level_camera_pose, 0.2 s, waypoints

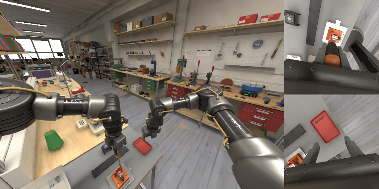R 46 525 473, -11 95 29, 93 0 37, 69. L -129 464 331, 0 100 0, 75 0 -66, 29. Base. Camera 673, 0 40 92, 100 0 0
R511631368489595529593500537069 L468616333500600500575500434029 B500500500

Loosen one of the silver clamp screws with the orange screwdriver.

R511631369489595529593500537069 L468617332500600500598500478000 B501500500
